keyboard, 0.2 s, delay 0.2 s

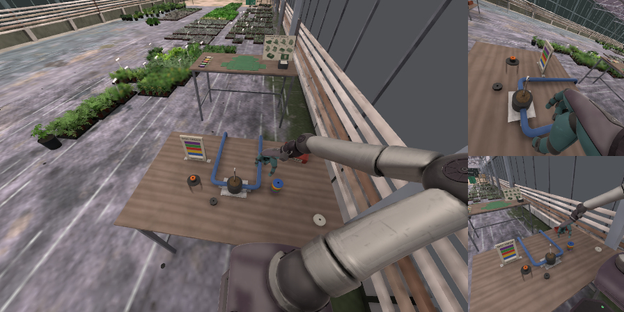R 139 595 443, -19 96 -19, -71 0 70, 42, tips 15 8 124, 15 86 125, 7 43 74, -10 40 66, -22 39 59. Base. Camera 778, 0 75 66, 100 0 0

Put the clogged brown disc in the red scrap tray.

> a40 r4 w1 q5 x1
